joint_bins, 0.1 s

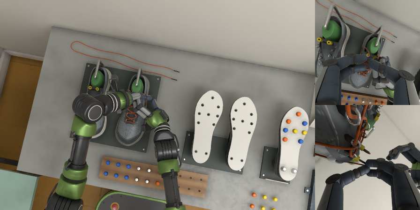R joints -19 11 69 6 -13 -53, 682 63 151, 66 75 11, -56 38 74, 0, tips 0 -4 129, 12 5 131, -12 4 130. L joints -5 20 93 38 -80 107, 669 103 195, 34 -4 -94, 23 -97 12, 3, tips 0 11 129, 12 -9 130, -12 -9 131. Torso joints 674. Base. Camera 489 -66 1452, 13 4 -99, 19 -98 -1

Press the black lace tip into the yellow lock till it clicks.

128 128 128 128 128 128 0 128 128 128 128 128 128 128 128 128 125 141 109 116 130 159 6 128 128 128 128 128 128 128 128 128 128 128 128 128
